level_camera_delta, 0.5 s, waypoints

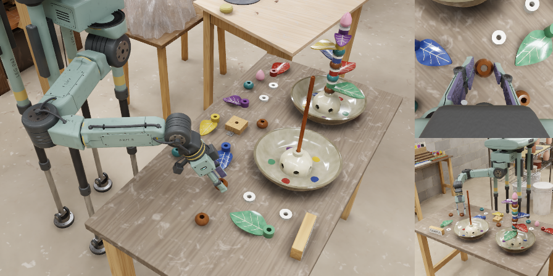R 39 944 864, 46 88 9, 20 -1 -98, 40. Base. Camera 998, 0 67 74, 100 0 0

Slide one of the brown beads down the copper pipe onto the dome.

R587341540501500499494 B500500500
